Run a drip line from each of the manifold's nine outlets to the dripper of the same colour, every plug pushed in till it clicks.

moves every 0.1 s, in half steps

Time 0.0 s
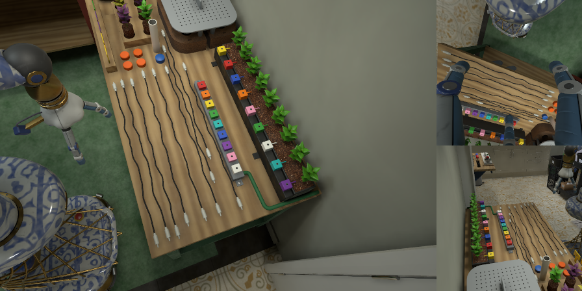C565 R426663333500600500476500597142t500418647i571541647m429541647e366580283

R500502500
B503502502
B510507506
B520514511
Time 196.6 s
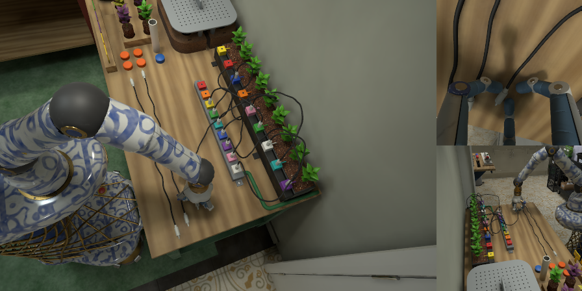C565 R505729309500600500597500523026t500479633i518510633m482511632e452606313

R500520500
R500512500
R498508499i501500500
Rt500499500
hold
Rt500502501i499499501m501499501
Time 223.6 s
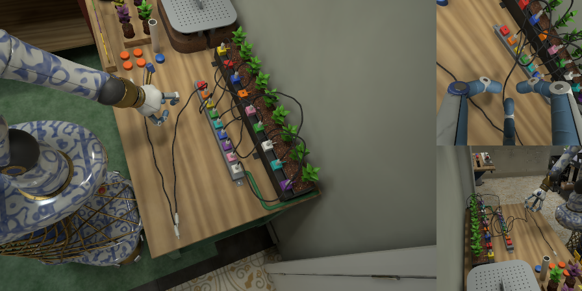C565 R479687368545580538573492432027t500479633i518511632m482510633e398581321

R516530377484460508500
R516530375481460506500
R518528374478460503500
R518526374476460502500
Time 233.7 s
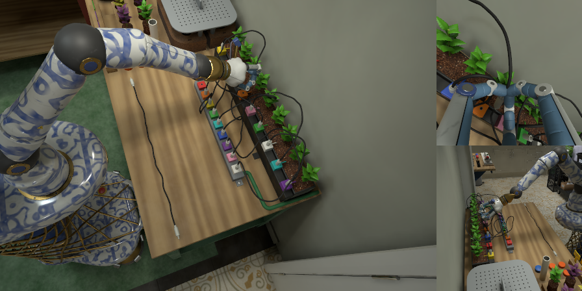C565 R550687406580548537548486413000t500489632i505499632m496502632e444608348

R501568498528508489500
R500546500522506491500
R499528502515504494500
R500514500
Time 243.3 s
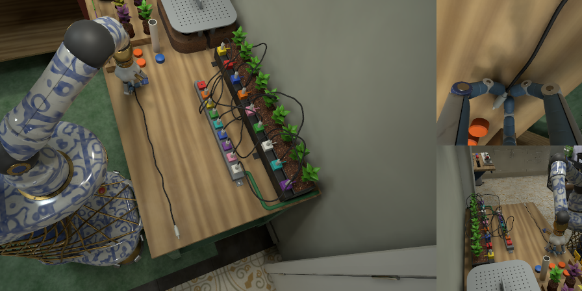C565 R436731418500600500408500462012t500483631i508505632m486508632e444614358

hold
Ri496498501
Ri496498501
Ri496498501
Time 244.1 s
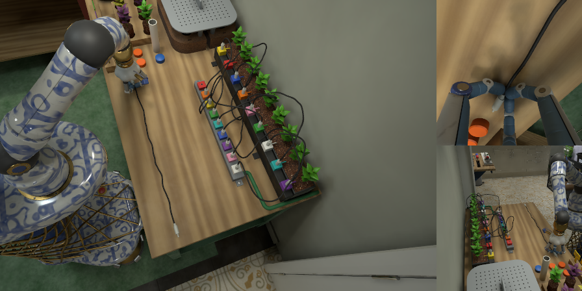C565 R436731418500600500408500462004t500484631i501501631m489506630e444614358

Rt500521486i479487473m524486477
Ri478487474m521488480
R500500500
R500490500t500518487m521488480
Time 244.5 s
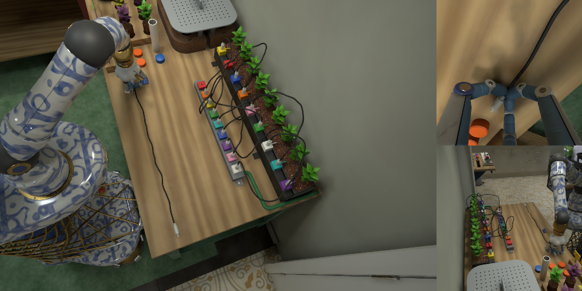C565 R436731418500600500408500462001t500487631i501502631m491505630e444615358

R500474500t500517488i478487476m520489481
R500456500t500514491i482488482m516491486
R498438499502494494500t500511494i485490488m512493491
R498420499504486485500t500509495i488492490m510494493
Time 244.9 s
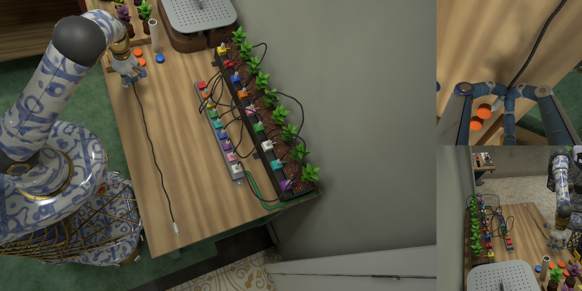C565 R436719418503600501409503459001t500487632i501502632m491505631e441609354

R503408500505478476500m510494492
R513406500504472471500t500512492i485490485m513492489
R533416499499470467500t500514490i482488482m516491486
R557434500496472465500t500516488i480487479m518489483
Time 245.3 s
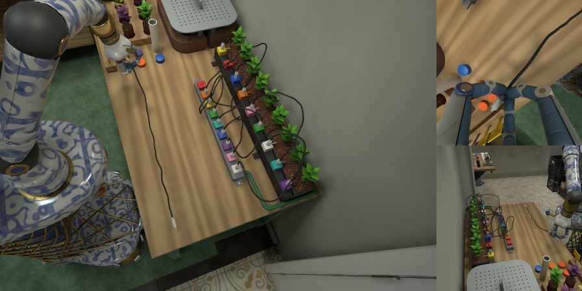C565 R440701418522597506420521443001t500487632i501502632m491505631e430596347

R580458499495472464500t500518487i478486476m520488481
R593482499492472464500t500519485i477485473m522487478
R598496498487472463500t500520484i476485471m523487476
R598504498483474463500
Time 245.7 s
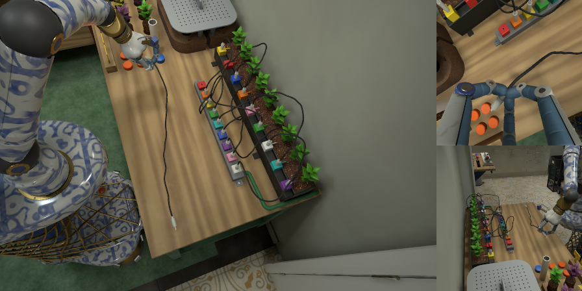C565 R462694418548587507445536425000t500488632i501502632m492505631e428595346

R598506498480476463500i475484471
R600506499477476463500
R600508499475478464500
R598510498473480463500t500520484
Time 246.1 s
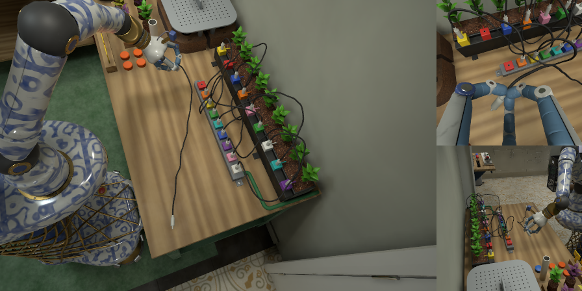C565 R485695417569573502468533411000t500488632i501502632m492505632e432600351

R598516498470482463500
R596526499466484465500e533550539
R587536497465486467500
R571544495462488467500
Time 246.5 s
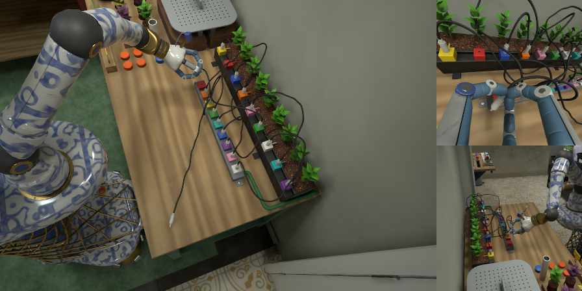C565 R503698417583556496483518403000t500488632i501502632m492505632e438610360

R550542497463490470500
R531534498468494476500
R517524497477496483500
Rt500519485i477485473m522487478
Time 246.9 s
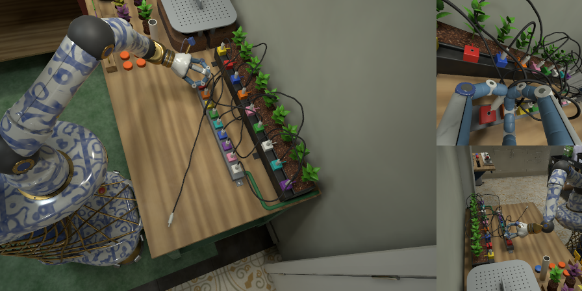C565 R511705416592538489490496401000t500488632i501502632m492505632e440622369

R501506498t500515489i480487480m518490484
Rt500512492i484489485m514492488
R500504500t500510494i487491488m511493491
hold
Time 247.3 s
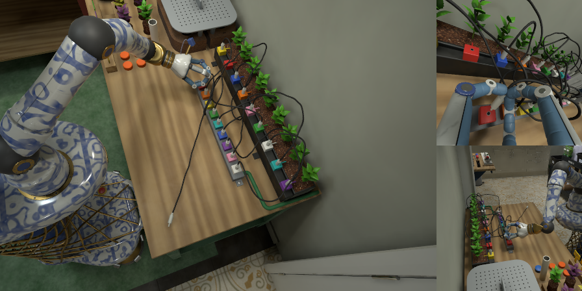C565 R511705416592537489490496401001t500487633i501502633m491505632e440622370

hold
Rt500511493
hold
R497504500497498500500
R497508500494498501500
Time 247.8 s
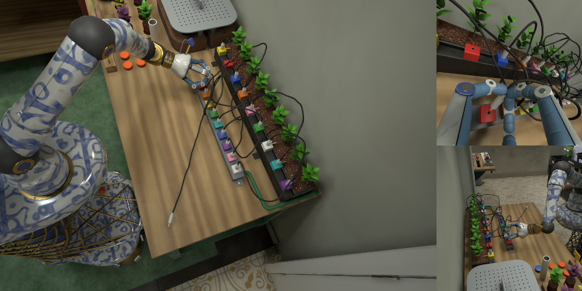C565 R511705416592538490491496401001t500487633i501502633m491505632e440622370

R496510502493498500500
R496508502493498500500
R497508500
R501510498
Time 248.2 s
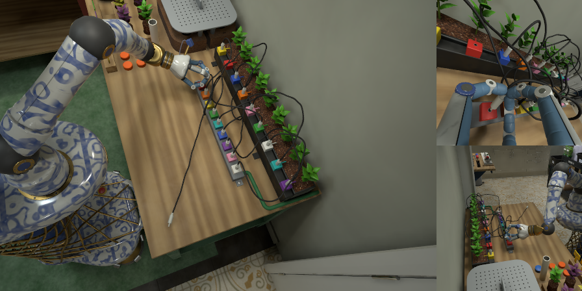C565 R510707417592537489492491401001t500487633i501502633m491505632e440623371

R501512498
R498510499
R492506501
R489502502
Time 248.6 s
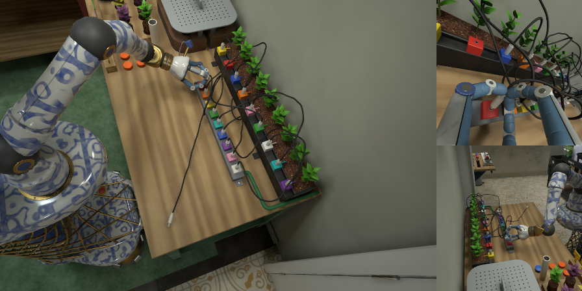C565 R509708417592537489492491401001t500487633i501502633m491505632e440624372

R486502502
R483504503t500513491i484489484m514492487
R483504503t500515489i482488481m517491485
R484506501t500516488i480486478m519489482
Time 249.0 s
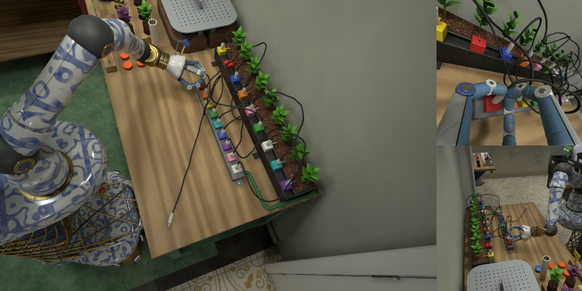C565 R506708417592537489492491401001t500488633i501502633m491505632e439624372

R490506500t500518486i478485475m521488479
Rt500520484i476484471m523487476
Rt500519485i477485473m522488478
Rm522488477
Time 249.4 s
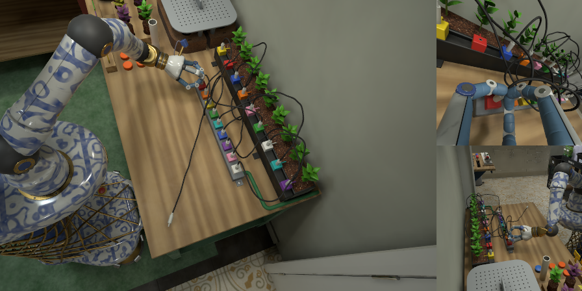C565 R505708417592537489492491401000t500488633i501502633m491505632e438624373

Rt500520484i476484471m523487476
R500506500
R500512500t500520483i475484470m524487475
R500518500
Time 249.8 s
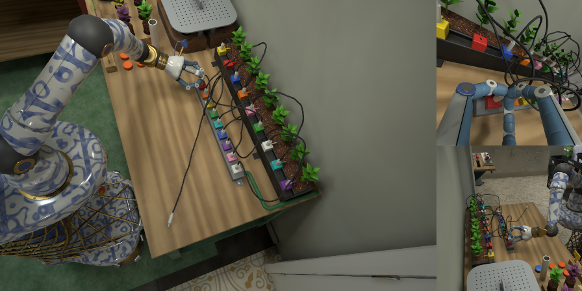C565 R505709417592537489492492401000t500488633i501502633m491505632e439624373

R500522500t500519485i477485473m522488478
R500524500t500517487i479486477m519489481
R500522500t500514490i482487482m517491485
R500524500t500512491i484489485m514492488
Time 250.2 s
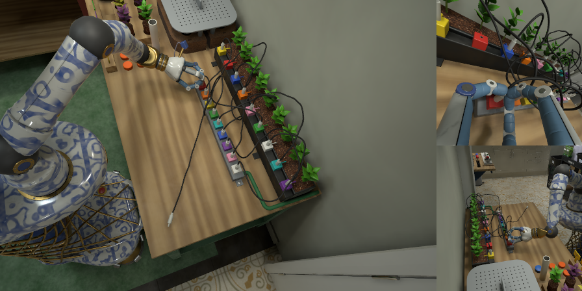C565 R506710417593536489492492401000t500488633i501502633m491505632e439626374

Rt500510493i487491488m511494491
R500520500i486490488
R500512500t500511493i486490487m512492490
R498506499t500512492i485489486m513492489
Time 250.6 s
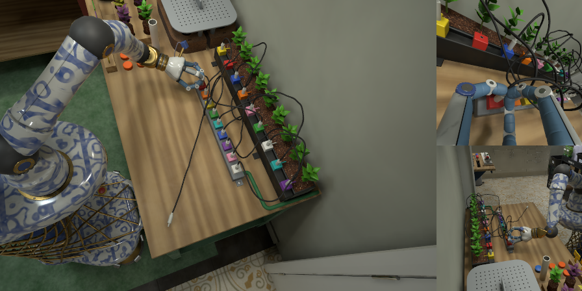C565 R506710417592537489492492401001t500488633i501503633m491506632e439625373

R498506499i485489485m514492488
Ri485490486m513492489
Rt500509494i489491490m510494492
Rt500506496i492493493m507496495
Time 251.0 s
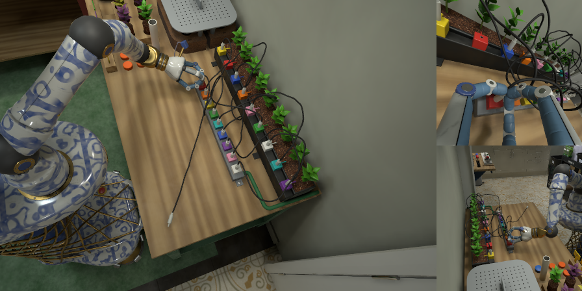C565 R506710417592537489492492401001t500487633i501503633m491505632e439625373

R500508500t500505496i494494494m505497496
R501506498t500501498i502499497m501500498
R502504497t500495499i512505499m495503499
R498500499t500492500i517508500m492505500
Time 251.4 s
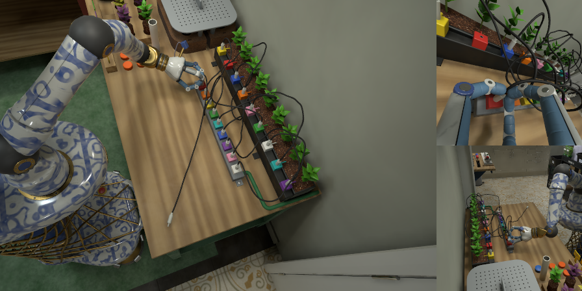C565 R506710417592537489492491401009t500484632i506505631m488507631e439625373

R492490501t500492500i517508501
R480482503t500496500i513506501m495503501
R468474503i505502501
R454464506i501500500
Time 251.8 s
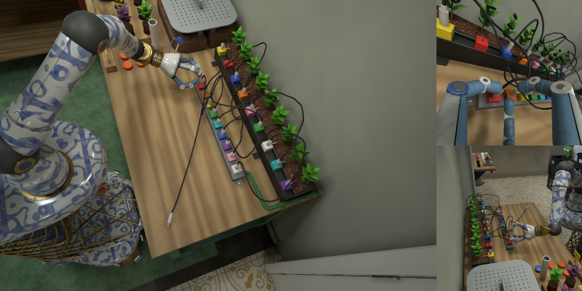C565 R501706417592537489492491401028t500478632i520511633m482510632e437621372

R437450508496504505500i498499500
R418434509483512517500
R410424503469518529500
R415420480459522542500
